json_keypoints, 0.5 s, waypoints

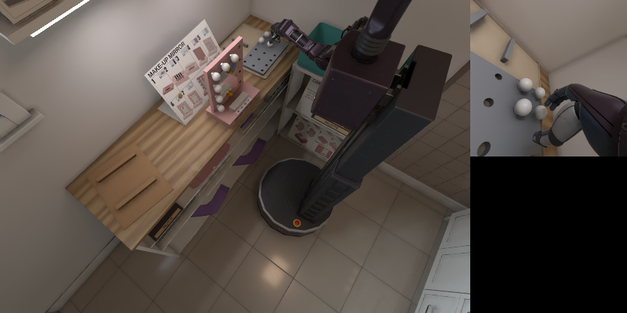R 490 -524 885, -4 -34 -94, 80 -58 17, 47, tips 12 9 105, 20 68 105, 5 69 105, -8 34 55, -19 34 49. Base. Camera 74 592 1817, 24 -36 -90, -87 -50 -4
{"arm": {"points": [495.5, -483.8, 998.2, 463.9, -505.3, 879.7, 517.1, -543.7, 891.2], "thumb": [12.3, 9.4, 104.5], "index": [20.1, 68.4, 105.2], "middle": [5.4, 68.8, 104.7], "ring": [-8.4, 33.7, 55.4], "little": [-18.5, 33.5, 49.3]}, "base": [0.0, 0.0, 0.000]}

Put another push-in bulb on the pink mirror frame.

{"arm": {"points": [482.1, -538.3, 1000.2, 487.4, -493.3, 884.1, 532.5, -543.0, 886.3], "thumb": [12.3, 9.5, 104.5], "index": [20.1, 69.2, 105.2], "middle": [5.3, 69.7, 104.7], "ring": [-8.4, 34.4, 55.1], "little": [-17.9, 33.6, 48.1]}, "base": [-0.2, 0.1, 0.000]}
